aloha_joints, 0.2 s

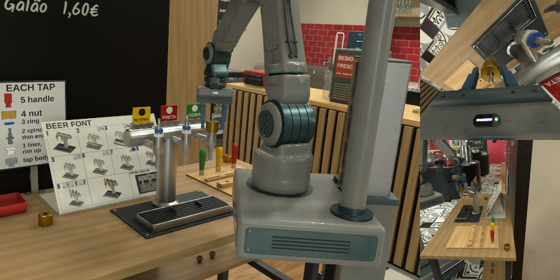R joints 63 10 2 126 0 43 -156, 239 -326 291, 0 0 -100, 100 8 0, 52. Torso joints 567. Base. Camera 227 1037 581, 1 -97 -24, -100 -3 6
[1.098, 0.183, 0.032, 2.208, -0.006, 0.755, -2.717, 0.47, 0.567, 0.000, 0.000, 0.000]

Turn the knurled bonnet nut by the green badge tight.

[1.055, 0.182, -0.017, 2.209, 0.009, 0.754, -2.402, 0.24, 0.567, 0.000, 0.000, 0.000]
